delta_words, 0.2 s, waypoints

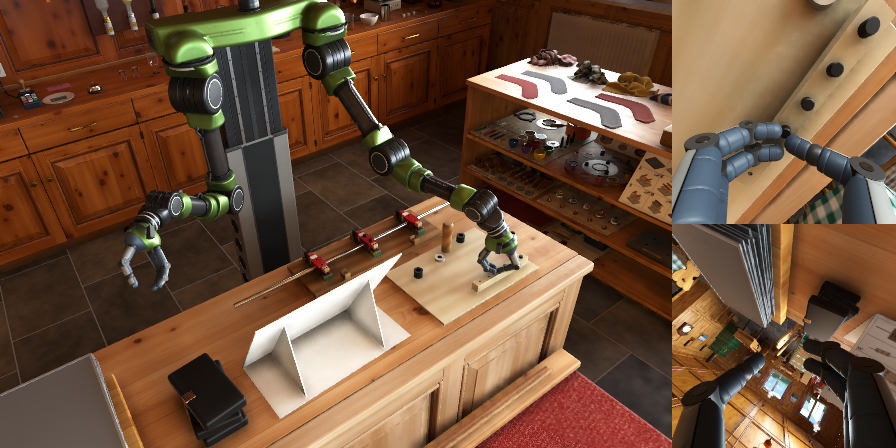R -508 821 947, 16 55 -82, 61 60 52, 41, tips 0 -30 145, 12 29 147, -12 29 147. L 424 1060 1200, 0 100 0, 90 0 -44, 1, tips 0 9 129, 12 -11 131, -12 -7 130. Base. Camera 1967, -3 58 81, 100 6 0

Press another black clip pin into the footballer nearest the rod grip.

R right 0t500500501i500500501m500500501 L up 7 close 1t500499499i500502499m500500500 B500500500
